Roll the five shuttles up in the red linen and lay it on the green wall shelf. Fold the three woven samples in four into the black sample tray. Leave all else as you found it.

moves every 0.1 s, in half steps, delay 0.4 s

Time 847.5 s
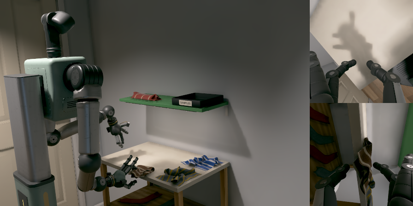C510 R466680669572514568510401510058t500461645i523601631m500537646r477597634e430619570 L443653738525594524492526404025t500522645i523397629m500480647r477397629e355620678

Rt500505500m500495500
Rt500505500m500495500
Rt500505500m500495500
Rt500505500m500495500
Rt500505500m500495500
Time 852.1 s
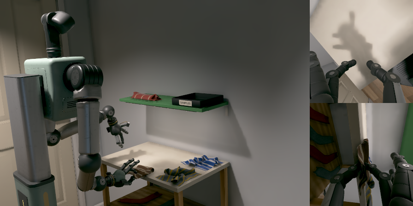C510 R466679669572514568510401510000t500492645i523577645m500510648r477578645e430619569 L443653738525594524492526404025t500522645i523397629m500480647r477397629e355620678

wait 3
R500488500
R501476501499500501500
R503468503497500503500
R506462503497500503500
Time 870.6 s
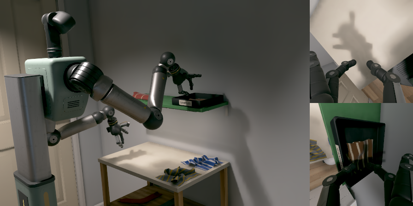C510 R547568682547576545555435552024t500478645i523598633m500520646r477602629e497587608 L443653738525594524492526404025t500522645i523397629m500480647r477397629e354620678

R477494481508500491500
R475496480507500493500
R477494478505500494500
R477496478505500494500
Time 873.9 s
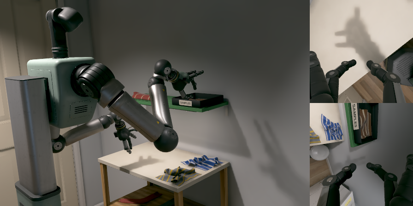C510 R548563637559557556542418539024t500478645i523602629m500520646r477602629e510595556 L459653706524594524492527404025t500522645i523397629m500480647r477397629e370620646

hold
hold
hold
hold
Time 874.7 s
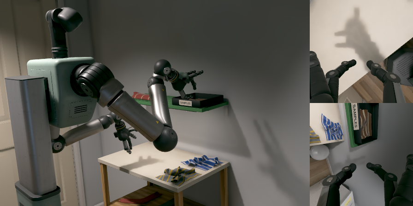C510 R548563637560557556542418539024t500478645i523602629m500520646r477602629e510595556 L458653707525594524492526404025t500522645i523397629m500480647r477397629e370620646

Re449540537
R496498502e448538542
Re445534544
R497496500e446528546
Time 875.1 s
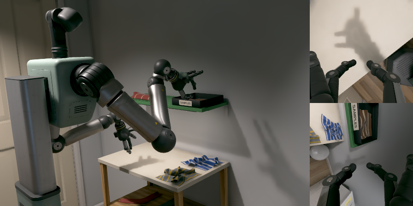C510 R548563637560557556542418539024t500478645i523602629m500520646r477602629e505599559 L458653707525594524492526404025t500522645i523397629m500480647r477397629e369620646

Re446522546
Re447518549
Re448514550
Re451508550
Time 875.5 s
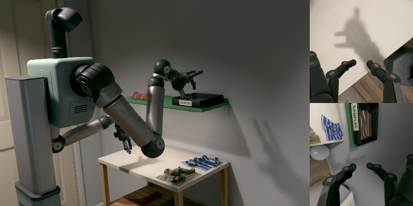C510 R547563638560558556542418540024t500478645i523602629m500520646r477602629e494606568 L458653707525594524492526404025t500522645i523397629m500480647r477397629e369620646

R497496500501500499500e454502550
R496504499500500500500e462502535 L503498497
R496516496499500501500e475506509 L511498494
R496530493497500503500 L521498492500498500500
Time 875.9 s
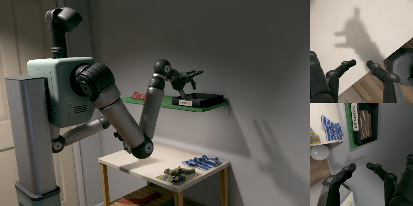C510 R547563637560558556542418540024t500478645i523602629m500520646r477602629e482609579 L458653707525594524492526404025t500522645i523397629m500480647r477397629e370620646

R496542493496500504500 L529498489499496499500
R494550495495500506500 L535498489500496497500
R491556495495500506500 L538500486500496497500
R493560496495500506500 L539500487499496499500
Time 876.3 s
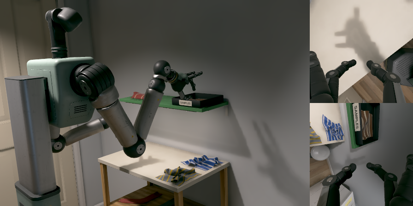C510 R547567637559559555543419540024t500478645i523602629m500520646r477602629e475611582 L461653706525594524493526404025t500522645i523397629m500480647r477397629e371620648

R493560496495500506500 L539500484499496499500
R494560497493500507500 L540500483499496499500
R494560497493500507500 L539500484500496497500
R496560499495500506500 L539500484500496497500
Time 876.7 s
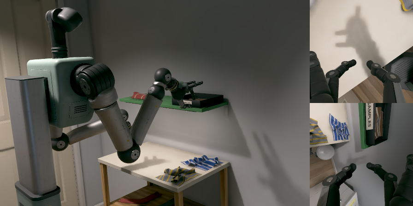C510 R546579636556564553546423544024t500478645i523602629m500520646r477602629e469614577 L469653704525594524496526403025t500522645i523397629m500480647r477397629e375619653

R497560500496500507500 L536500485499496499500
R497558500498506511500 L536498485499496499500
R497560503499512516500 L538502483500496497500
R499562504499514516500 L538502483500496497500
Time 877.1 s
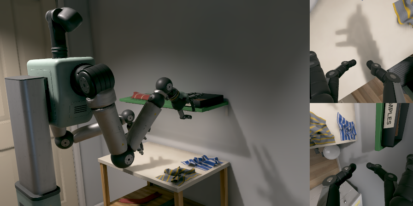C510 R545593636553569549550428547024t500478645i523602629m500520646r477602629e463617571 L478654700525594524500525403025t500522645i523397629m500480647r477397629e380618656

R500562503502516515500 L538500483499496499500
R500560503502518515500 L538502483499496499500
R500558506501516517500 L535502483500496497500
R500562508501516517500 L535502483500496497500
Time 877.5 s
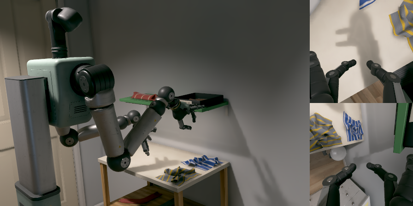C510 R544607636549575545561434544024t500478645i523602629m500520646r477602629e461618566 L487654697526594524503524403025t500522645i523397629m500480647r477397629e387616659

R502560510502516518500 L536502482499496499500
R503558508502516518500 L536502482499496499500
R502558510502516515500 L535502483500496497500
R502556510502516515500 L535504480500494497500
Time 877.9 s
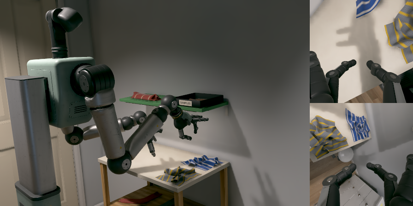C510 R545621638545580539574442535024t500478645i523602629m500520646r477602629e462619562 L495655694526593525507524403025t500522645i523397629m500480647r477397629e393614659

R502554510501516517500 L536506479500494497500
R505554513502518515500 L539506479498494496500
R509554517502520513500 L539508479498492496500
R513552521502520513500 L537510477499494499500
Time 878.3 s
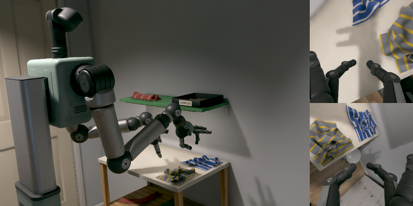C510 R546635639538585535585452524024t500478645i523602629m500520646r477602629e461619565 L504656690526593525511523403025t500522645i523397629m500480647r477397629e401612659

R517548526502520513500 L535514478499494499500
R517548529502520513500 L532514480498494496500
R518548530500520511500 L528516482498494496500
R518548528500520511500 L522518485500494497500e525486493
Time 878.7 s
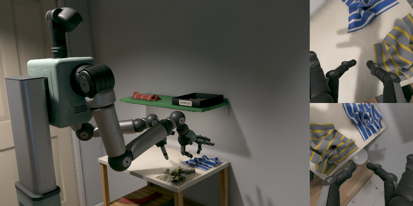C510 R548648643533589531592462510024t500478645i523602629m500520646r477602629e463617570 L513659685526593525516522404025t500522645i523397629m500480647r477397629e409608657

R515550528503520511500 L519522485500494497500e521486501
R509548522503514508500 L512524490e516488504
R503542517 L508524494e513490504
R500534511 L504524496e511492502
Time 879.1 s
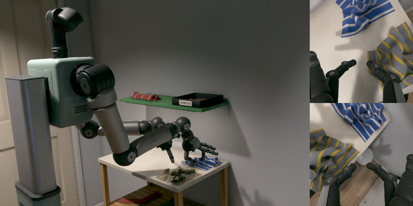C510 R552659649529592527596472495024t500478645i523602629m500520646r477602629e467614578 L520663681527593526521520404025t500522645i523397629m500480647r477397629e415605654

R497522506 L501516496
R499510501 L500508497
R499502501
hold
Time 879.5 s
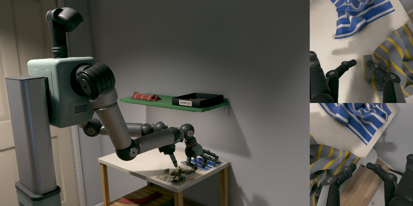C510 R554669654527593526596475489024t500478645i523602629m500520646r477602629e468612584 L522669680527593526523520405025t500522645i523397629m500480647r477397629e417603655

R497498500
hold
hold
hold
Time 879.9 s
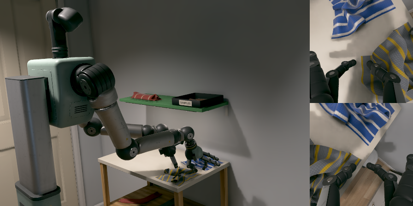C510 R554671654527593526596475489024t500478645i523602629m500520646r477602629e468612584 L523670679527593526522520405025t500522645i523397629m500480647r477397629e418603655

R500498497 L496496502
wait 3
R497500500 L497500500
R497502500 L496504499
R496506502 L496508499
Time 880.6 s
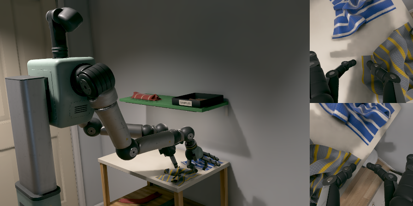C510 R554671654527593526596475489024t500478645i523602629m500520646r477602629e468612584 L522670680527593526522520405025t500522645i523397629m500480647r477397629e418603655

R496510502 L496508499
R497510500 L496508499
R497508500 L497506497
L497504497
R496502499 L497502500
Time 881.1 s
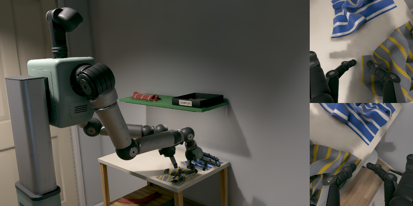C510 R554673654527593526596475489024t500478645i523602629m500520646r477602629e468612584 L522672680527593526522520405025t500522645i523397629m500480647r477397629e418603655

hold
L497500500
hold
hold
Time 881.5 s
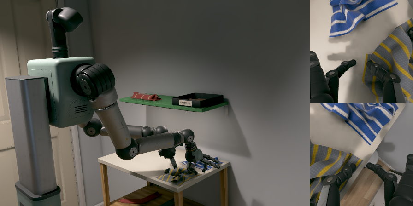C510 R554674654527593526596475489024t500478645i523602629m500520646r477602629e468612584 L522673679527593526523520405025t500522645i523397629m500480647r477397629e418603654

Lt500500501
R499500501 L496502502
L495502506
R500500503 L495502512
R500500506 L494504519
R502500507t500499501 L494504524e502496515
R503500508 L492504526
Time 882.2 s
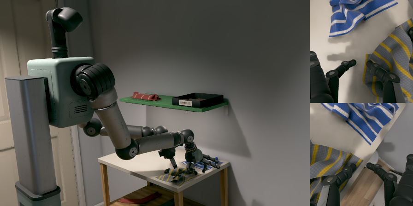C510 R554675654527593526596475489024t500479645i523602629m500520646r477602629e468612585 L522673679527593526522520405024t500521645i523397629m500480647r477397629e418603655

R502500510 L493504529
R502500510 L491504530t500501500
R502500510 L490504532
R502500510 L491504530
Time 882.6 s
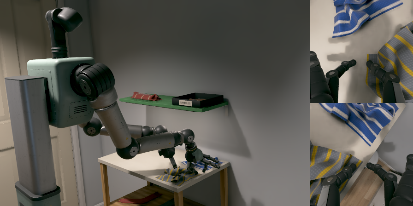C510 R554675655527593526596475489024t500479645i523602629m500520646r477602629e469611586 L521673683528593526522520405024t500521645i523397629m500480647r477397629e417603657

R500500508 L493504529
R502500510t500498501 L491504530
R502500510 L490504529
R502500510 L490504529
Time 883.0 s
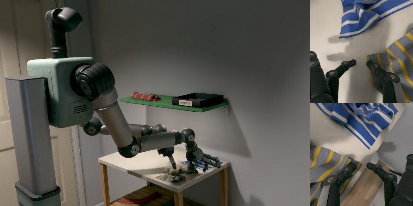C510 R555675657527593526596475489024t500479645i523602629m500520646r477602629e470610587 L520673689527593526522520405025t500522645i523397629m500480647r477397629e417603659

R503500508 L491504530t500499500
R503502508 L491504530
R500502508 L491504530
R502502510t500498500 L491502530
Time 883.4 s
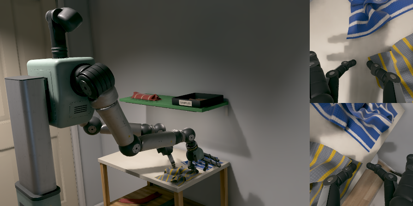C510 R556675659527593526596475489024t500479645i523602629m500520646r477602629e472609589 L519673695528593526522520405025t500522645i523397629m500480647r477397629e416603661

R502500510 L493502529
R503500508 L493502529t500500501
R503500508 L493502529
R502500510t500497501 L491504527
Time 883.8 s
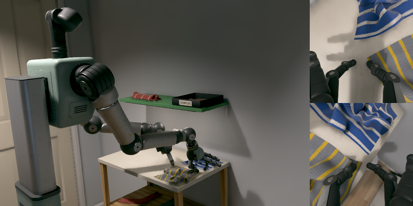C510 R557675661527593526596475489024t500479645i523602629m500520646r477602629e473608590 L518673701527593526522520405024t500522645i523397629m500480647r477397629e416602663

R500500508 L491504527
R502500507 L492504526
R502502507 L492504523
R500502506 L492504517
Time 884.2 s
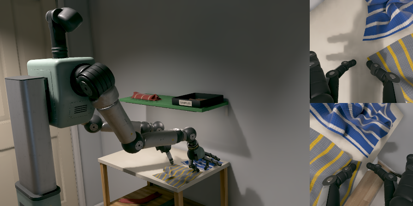C510 R557675663527593526596475489024t500478645i523602629m500520646r477602629e474607592 L517673707528593526522520405024t500522645i523397629m500480647r477397629e417601665

Rt500498501 L493504513
hold
hold
hold
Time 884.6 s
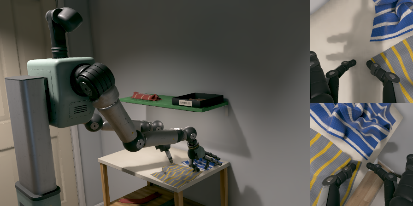C510 R558675665527593526596475489025t500478645i523602629m500520646r477602629e475606593 L517673711528593526522520405024t500522645i523397629m500480647r477397629e417600667

L494494503t500500499
L490482505
Rt500498501 L489470500
L486468495
L483472486500502500500
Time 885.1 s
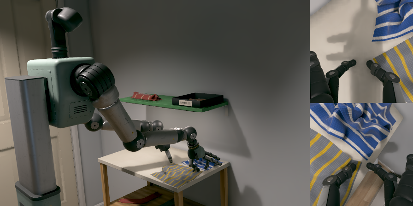C510 R558675665527593526596475489024t500478645i523602629m500520646r477602629e475606593 L516673712527593526523520405024t500522645i523397629m500480647r477397629e417600667

L478478477
L473480467501502501500
L470482459501502501500
L467486453500502500500e463522493
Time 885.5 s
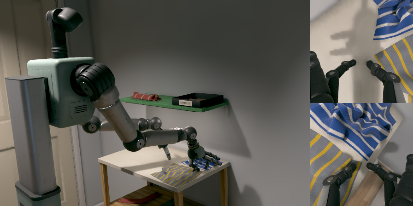C510 R558675665527593526596475489024t500479645i523602629m500520646r477602629e475606593 L513667711527593526522520405024t500522644i523397629m500480647r477397629e412603667

L464488450500504500500
L464490450
L466492449500502503500
L470496450
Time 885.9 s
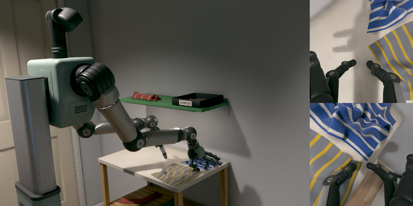C510 R558675665527593526596475489024t500479645i523602629m500520646r477602629e475606593 L507663703528593526520521404024t500522644i523397629m500480647r477397629e403609664

L473500453500502500500
L474504449
L477506446
Rt500497500 L480510446
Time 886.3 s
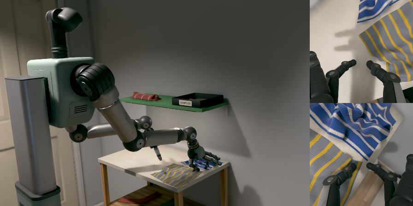C510 R558675665527593526596475489024t500479645i523602629m500520646r477602629e475606593 L500662692527593526519521404024t500522644i523397629m500480647r477397629e395613662

L483516448
L489520457
Rt500497501 L497522468
L501526479
